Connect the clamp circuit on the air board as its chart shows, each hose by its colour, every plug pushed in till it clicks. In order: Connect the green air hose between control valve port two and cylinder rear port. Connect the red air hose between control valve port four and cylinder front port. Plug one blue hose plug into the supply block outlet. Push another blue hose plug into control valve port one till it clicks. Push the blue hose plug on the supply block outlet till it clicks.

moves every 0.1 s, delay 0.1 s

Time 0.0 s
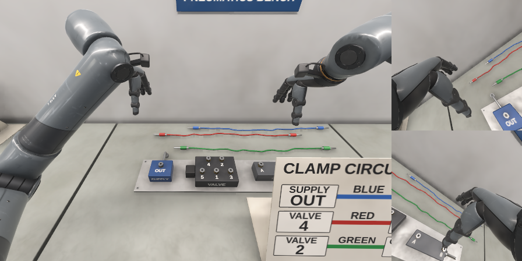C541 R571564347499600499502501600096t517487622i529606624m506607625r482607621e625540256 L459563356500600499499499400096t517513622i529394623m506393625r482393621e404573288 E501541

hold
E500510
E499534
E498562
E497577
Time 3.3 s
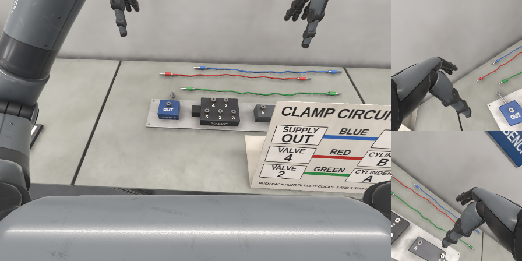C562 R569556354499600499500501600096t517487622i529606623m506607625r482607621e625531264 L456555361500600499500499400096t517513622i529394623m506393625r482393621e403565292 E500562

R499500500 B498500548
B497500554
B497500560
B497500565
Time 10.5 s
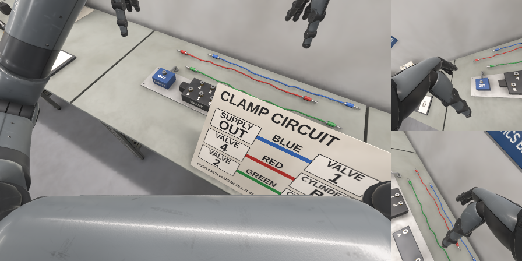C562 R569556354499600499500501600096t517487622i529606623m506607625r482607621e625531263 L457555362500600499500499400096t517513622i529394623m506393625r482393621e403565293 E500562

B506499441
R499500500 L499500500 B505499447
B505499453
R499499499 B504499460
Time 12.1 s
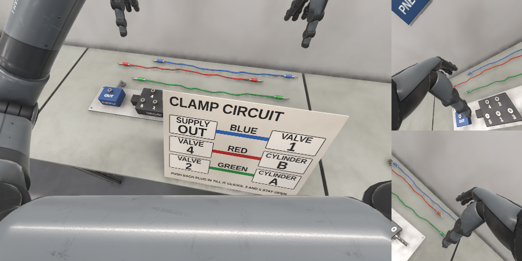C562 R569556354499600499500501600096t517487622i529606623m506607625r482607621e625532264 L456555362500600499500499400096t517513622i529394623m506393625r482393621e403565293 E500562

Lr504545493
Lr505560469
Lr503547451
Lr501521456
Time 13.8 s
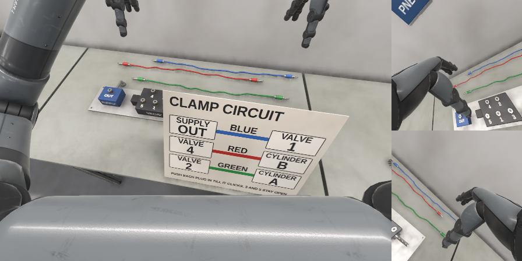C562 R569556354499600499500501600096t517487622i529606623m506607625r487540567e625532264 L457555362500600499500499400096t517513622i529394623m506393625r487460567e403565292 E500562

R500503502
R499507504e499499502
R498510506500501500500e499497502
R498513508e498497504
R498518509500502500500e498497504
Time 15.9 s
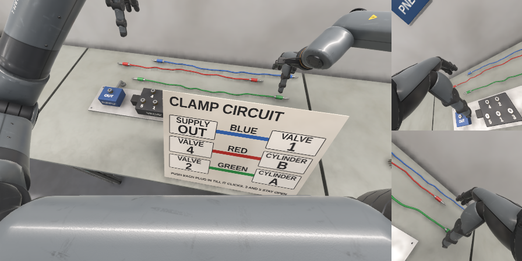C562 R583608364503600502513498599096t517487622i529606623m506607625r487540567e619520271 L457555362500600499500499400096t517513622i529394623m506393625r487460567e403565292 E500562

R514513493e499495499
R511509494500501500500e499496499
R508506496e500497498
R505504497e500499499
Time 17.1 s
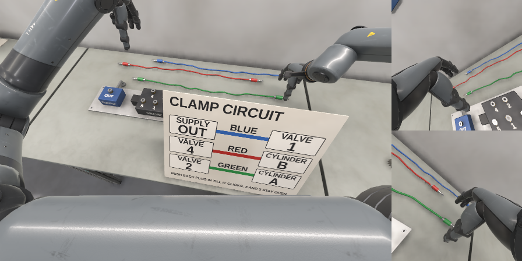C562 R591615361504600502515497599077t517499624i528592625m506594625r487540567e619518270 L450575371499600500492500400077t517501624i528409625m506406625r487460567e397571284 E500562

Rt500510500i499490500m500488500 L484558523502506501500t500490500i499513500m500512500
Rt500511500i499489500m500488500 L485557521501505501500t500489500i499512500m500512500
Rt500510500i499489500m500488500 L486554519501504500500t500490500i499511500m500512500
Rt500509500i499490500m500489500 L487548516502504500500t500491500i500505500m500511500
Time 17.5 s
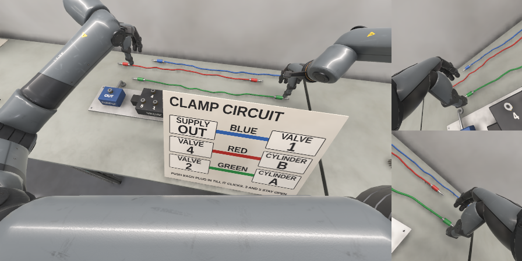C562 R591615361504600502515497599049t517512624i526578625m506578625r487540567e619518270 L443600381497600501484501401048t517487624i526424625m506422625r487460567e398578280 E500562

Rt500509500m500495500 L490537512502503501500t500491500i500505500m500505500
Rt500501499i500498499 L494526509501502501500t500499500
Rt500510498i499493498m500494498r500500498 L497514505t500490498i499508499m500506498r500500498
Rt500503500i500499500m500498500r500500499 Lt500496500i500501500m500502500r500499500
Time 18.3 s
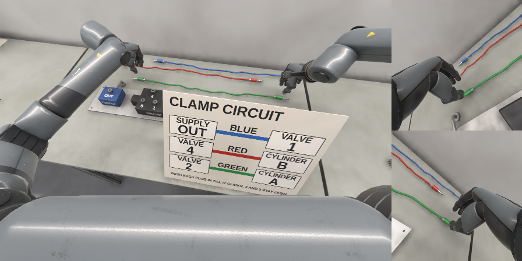C562 R591615361504600502515497599027t517525623i525568624m506569624r487540566e619518270 L439615386497600503480503402026t517474624i525432625m506432624r487460566e400581279 E500562

R503526503 L499526499500499500500t500499500i500501500
R503531503 L500531500
R502529502 L500530500
R501521501 L500522499
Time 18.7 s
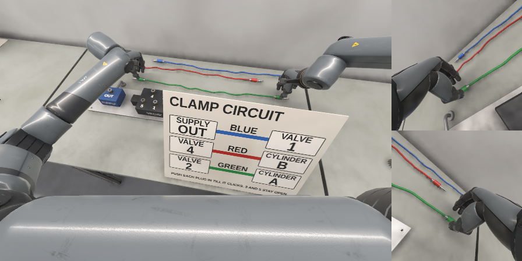C562 R592626362504600502516498599029t517524624i526569625m506569625r487540567e617522277 L439626386497600503481502402024t517473624i525433625m506433624r487460567e402585277 E500562

R500513500 L500512499
R500505499 L500505499
hold
hold
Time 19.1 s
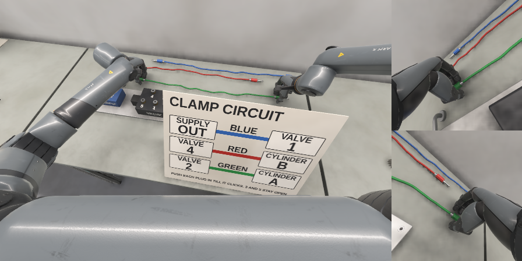C562 R592631362504600502516497599029t517524624i526569625m506569625r487540567e616524279 L439631386497600503481503402024t517473624i525433625m506433624r487460567e402587277 E500562

hold
L500501500
L500502500
hold
hold
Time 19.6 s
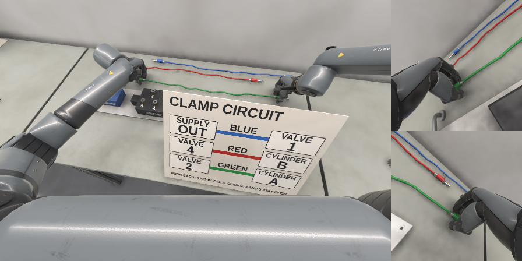C562 R592631362504600502516497599028t517524624i526569625m506569625r487540567e616524279 L439631386497600503481503402024t517473624i525433625m506433624r487460567e402587277 E500562

R500501500t500499500 L500501501
R500500500t500504500i500497500m500497500 L499500502t500499500i500501500m500501500
R501501500t500504499i500498499m500498499 L499501502t500496499i500503499r500500499
R501502501t501510498i500495499m500496499r500500498 L500502501t500492498i500505499m500503499r500500497
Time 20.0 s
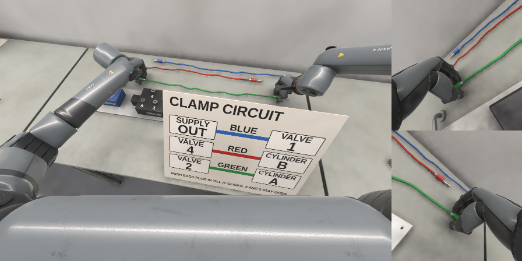C562 R592631362504600502516497599025t517526624i525567625m506567624r487540567e616524279 L439631386497600503481502402022t517473624i525434625m506434624r487460567e403587277 E500562

Rt502516496i499493498m500493498r500500497 Lt501491498m500503499
Rt502515496i499493499m500493498r500500497 Lt501494499r500500497
Rr500500497 Lt500505502i500497501m500499501r500500503
Rt500507498r500500497 L500501500i500498501m500501501r500500503
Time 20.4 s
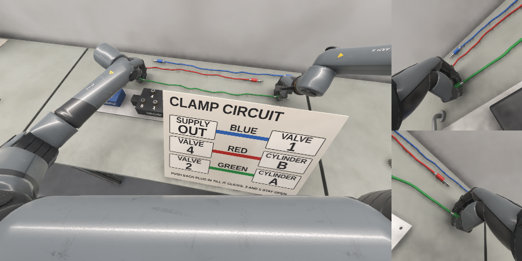C562 R592631362504600502516497599011t518536622i525563624m506563623r487540564e616524279 L439632386497600503481502402013t517466622i525437624m506436623r487460563e403587277 E500562

Rt501515495i499491497m500493497r500500497 Lm500503501
Rt502521492i499488496m500490496r500500497 Lm500505500
Rt503521491r500500497 Lt500503500m500505500
Rt503522491i499487496m500488496 Lm500505500
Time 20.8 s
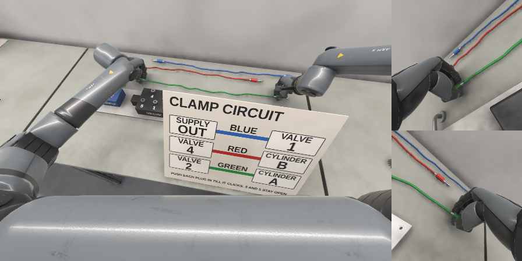C562 R592631362504600502516497599010t517537622i525563624m506563623r487540559e616524279 L439632387497600503481503402016t517469623i525435625m506440625r487460566e403587277 E500562

Ri499486496r500501498 Lt500495499i500504499m500502499
Rm500488495 Lt501483495i499510497m500506496r500500498
Rr500501499 Lt503473490i499514495m500510494r500500497
R500501500 Lt503473489i499513496m500512494
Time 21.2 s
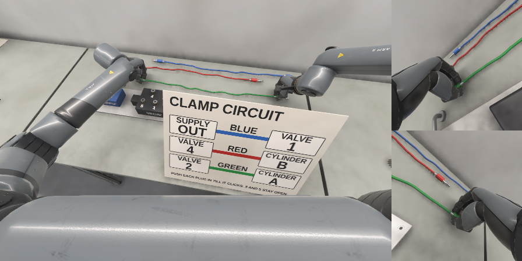C562 R592631362504600502516497599009t517536622i525562624m506562624r487541557e616524279 L439632386497600503481502402010t517467623i525439624m506441624r487460565e403587277 E500562

Rr500501499 Lm500513494r500500497
Lr500500497
Li499513495r500500497
R499500500 L500500500500500499500r500500497
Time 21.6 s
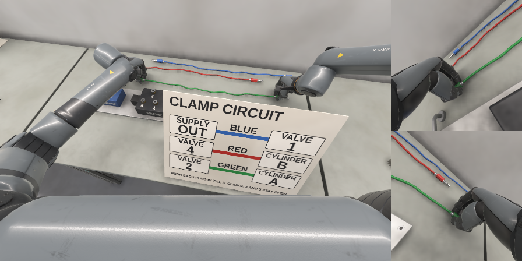C562 R592631362504600502516497599009t517536622i525562624m506562624r487542556e616524279 L439632387497600503481503402009t517466622i525439624m506441624r487460561e403587277 E500562

R495489501499499503500 L502490500501499496500
R489476502499497508500e506493486 L506478499501498493500r500499497
R481467501504496514500e511495477 L510469496503497489500e492496495
R474465498510496519500 L512465493505495485500
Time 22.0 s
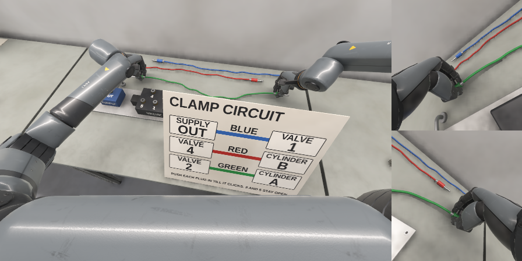C562 R587622362492600503512497599009t517536622i525562624m506562624r487542556e619522273 L442623386507600506484507402009t517466622i525439624m506441624r487459558e401586275 E500562

R470470496514496522500 L511470491505493483500r500499499
R469478494514496524500e507500483 L510478490505492481500
R470485495512496523500e499493497 L509485491506493482500
R473488496510495522500e496495505 L508489492506494483500
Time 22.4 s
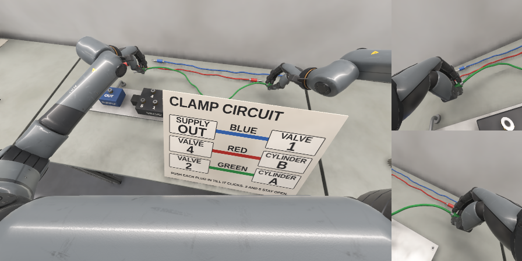C562 R575612362463591520510483598009t517536622i525562624m506562623r487542556e622522266 L446613383529594515497517401009t517466622i525439624m506441624r487458557e399588270 E500562

R474489496508493521500e498500505 L507490492506495482500
R471490494505490522500e497504510 L508489490507495480500
R470489494502487522500e496505513 L508489488508495478500
R468489495498484522500e492505520 L509490488508496477500
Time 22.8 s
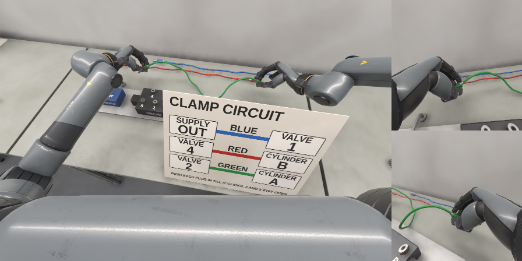C562 R562607360434572522505474597009t517536622i525562624m506562623r487542556e621521268 L450608379553580528511526404009t517466622i525439624m506441624r487458557e400596260 E500562

R467490495494482522500 L509491489508498476500
R464490495492480520500 L508492489508499476500
R460491494490480519500 L508493487507499476500
R456494492488480517500 L510494485505500476500
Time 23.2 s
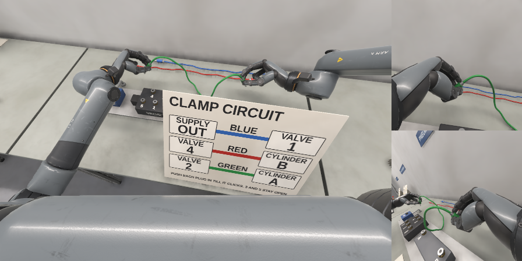C562 R543601356411544491481482597009t517536622i525562624m506562623r487542556e613523283 L455602373578549539526531409009t517466622i525439624m506441624r487458557e406604246 E500562

R452499490488480516500 L511496483502501476500
R450505488488482514500 L514499480498503477500
R450509486488485513500 L516505477496504479500
R453510486490488511500 L518510473494505482500
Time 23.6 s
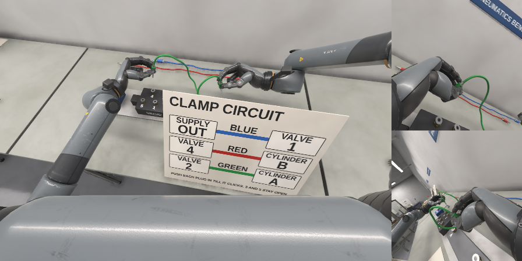C562 R520601350411519459457493590009t517536622i525562624m506562623r487542556e601532298 L462601365591519536533520407009t517466622i525439624m506441624r487458557e405605238 E500562

R460509487492491510500 L518513473493505485500
R470507490495494508500 L515511478494504488500e492494489
R481505494497497506500 L510508485496503492500e498498492
R491502497t504523490i499487495m500490496r500501500 L505503493e499499496
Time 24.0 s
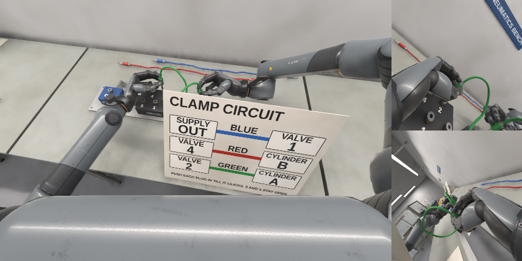C562 R507604345414506449448494585009t517536622i525562624m506562623r487542556e594540303 L468605356595505530530507405009t517466622i525439624m506441624r487458557e403603233 E500562

R498501499
hold
hold
L500500500
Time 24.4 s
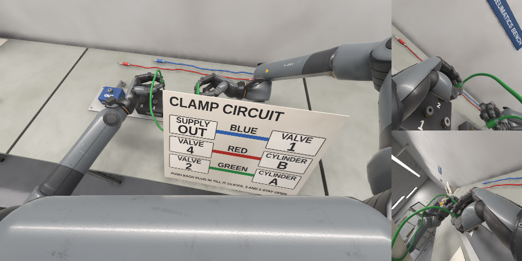C562 R506605345414504449448494586009t517536622i525562624m506562624r486543556e593542304 L469605355596504529529506404009t517466622i525439624m506441624r487458557e402603232 E500562

hold
hold
hold
hold
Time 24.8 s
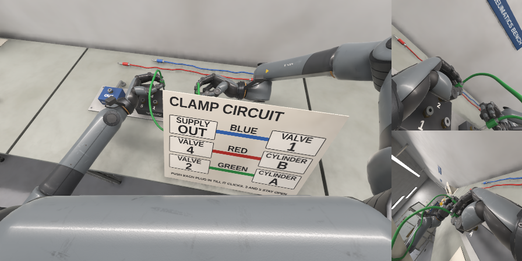C562 R506605345414504449449494586009t517536622i525562624m506562624r486543556e593542304 L469605355596504529529506404009t517466622i525439624m506441624r487458557e402603232 E500562

hold
hold
hold
hold
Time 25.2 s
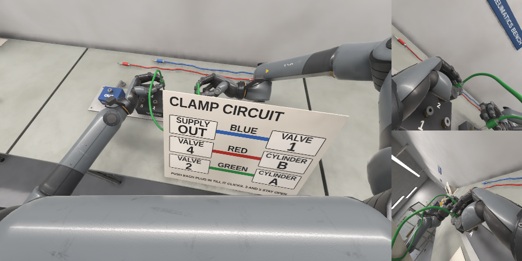C562 R506605345414504449449494586009t517536622i525562624m506562624r486543556e593542304 L469605355596504529529506404009t517466622i525439624m506441624r487458557e402603232 E500562

hold
hold
hold
Rt503515495i499490497m500494498
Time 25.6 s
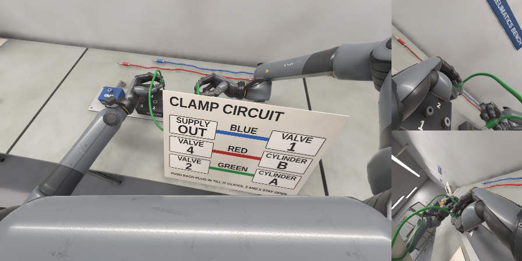C562 R506605345414504449449494586008t517537622i525562624m506562624r486543556e593542304 L469605355596504529529506404009t517466622i525439624m506441624r487458557e402603232 E500562

Rt503514495i499491497 Lt504475490i499513495r500499500
hold
Rt503516495i499489497m500491497
hold
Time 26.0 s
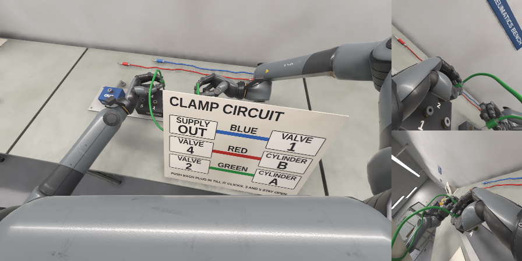C562 R506605345414504449449494586009t517536622i525562624m506561624r486543556e593542304 L469605355596504529529506404009t517466622i525439624m506441624r486457557e402603232 E500562

hold
Rt503517494i499489496
hold
hold
hold
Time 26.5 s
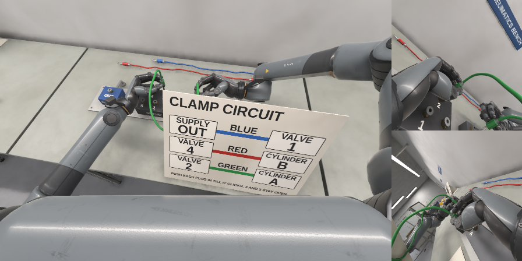C562 R506605345414504449449494586008t517536623i525561624m506561624r486543556e593542304 L469605355596504529529506404009t517466622i525439624m506441624r486457557e402603232 E500562

hold
hold
hold
hold
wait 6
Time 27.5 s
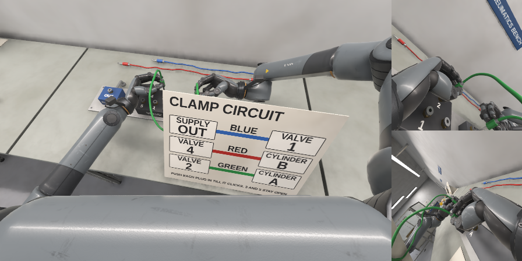C562 R506605345414504449449494586008t517536623i525560624m506560624r486543556e593542304 L469605355596504529529506404009t517466622i525439624m506441624r486457557e402603232 E500562

R503495512496500501500 L502494512497500500500
R507490526491500501500 L503487526492500501500
R510486537486500502500 L504483538486500503500
R512484541482500503500 L503480544482499504500
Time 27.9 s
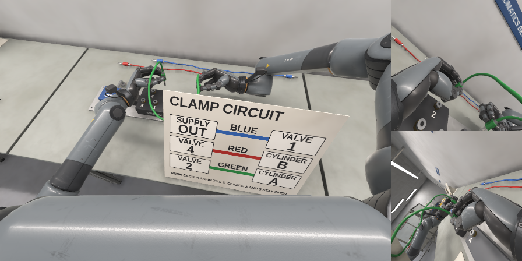C562 R509600355414496449448504586008t517536623i525560624m506560624r486543556e589542306 L470601365596509528528495404009t517466622i525439624m506441624r486457557e410608241 E500562

R511484536479500503500 L502479538479499504500
R508485526476500504500t503519492 L501481528476499504500
R505486517475501504500t503522491i499488496m500491496 L500481520475499505500e494481545
R504487511475501504500t504524489i499487495m500490495 L499483515475500505500
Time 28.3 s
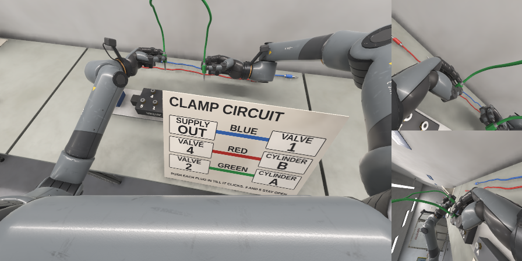C562 R512593366415476452447526581008t518536623i525561624m506560624r486543556e585543307 L470594377595522523530467410009t517466622i525439624m506441624r486457557e414607256 E500562

R504488510476501504500t503522490 L499485513476500505500
R504490509478500503500t501513495i499493497m500493497 L500486512478499505500
R503492507480500503500t501509497i499493498 L500488510481499504500
R500500499501500500500t499489505i500503502m500505504r500497510 L500500499501500500500
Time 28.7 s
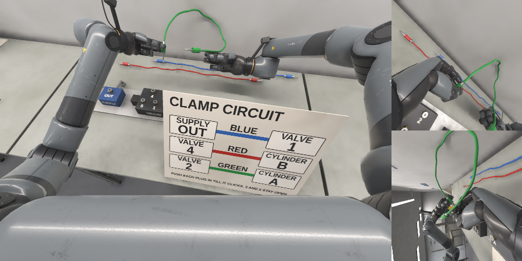C562 R514587372418454467445552565000t518547619i524557623m506553621r486543556e585541307 L470588383593536513534438429009t517466623i525439624m506442624r486457557e412593278 E500562

Rt499493505i500500502m500501504
Rt499495504i500498501
Rt500502501i500495500m500496500
Rt500505500i499494500m500494500
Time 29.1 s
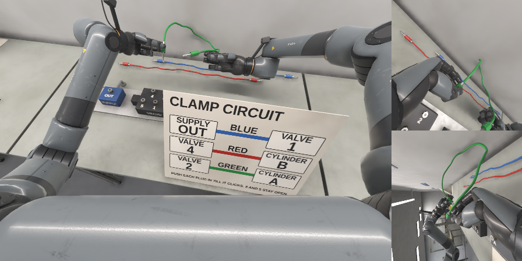C562 R514588371417458463445547569000t517541624i524556625m506554625r487540566e586541308 L470588382593534515533443424009t518466623i525439624m506442624r486457557e412596275 E500562

Rt500506500i499494500 Lt503477491m500511494
R500500500i499493499m500495500 Lt503482494i499511496m500508496r500500499
Rt501512496i499492497m500494497 Lt502484495i499510496
Rt503524491i499486495m500489494r500500497 Lm500507497
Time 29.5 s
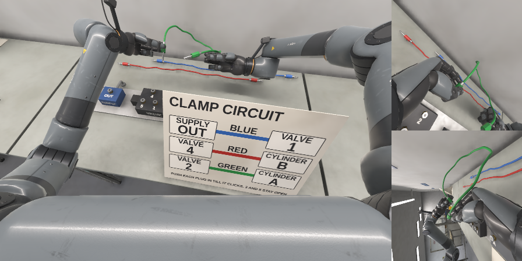C562 R514588371417458463445547569000t516541625i524552625m506550626r487540566e585542307 L470588382593534515533443424009t518466623i525439624m506442624r486457556e411596274 E500562

Rt505535484i499482492m500484490
Rt505535484r500500497
Rr500500497
Rr500500497
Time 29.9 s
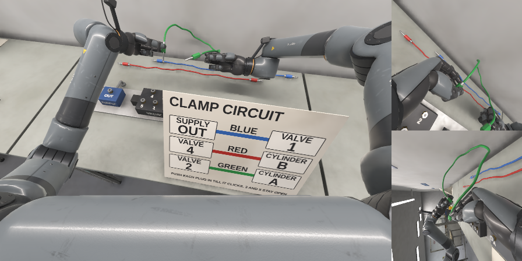C562 R514588371417458463445547569000t516544624i524551625m506548624r487540563e585542307 L470589382593534515533443424009t518467623i525440624m506443623r486457556e411596274 E500562

Rr500500497
Rr500500497 L500500500
hold
Rr500501498
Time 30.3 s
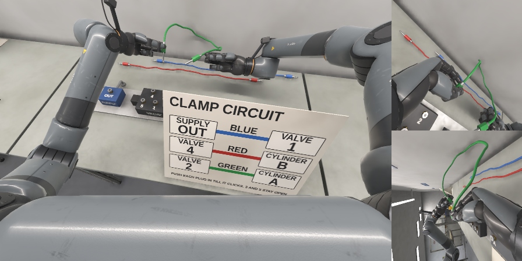C562 R514588371417458463445547569000t516544624i524551625m506548624r487540559e585542307 L470589382593534515533443424009t518467623i525440624m506443623r486457556e411596274 E500562

hold
Rr500501499
Rr500501499
Rr500501499 Lt501482494m500505498
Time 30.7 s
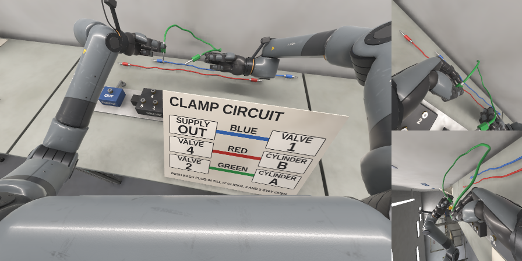C562 R514588371417458463445547569000t516544624i524551625m506548624r487541557e585542307 L470589382593534515533443424009t518467623i525440624m506443623r486457556e411596274 E500562

Rr500501499
hold
Rr500501500
hold
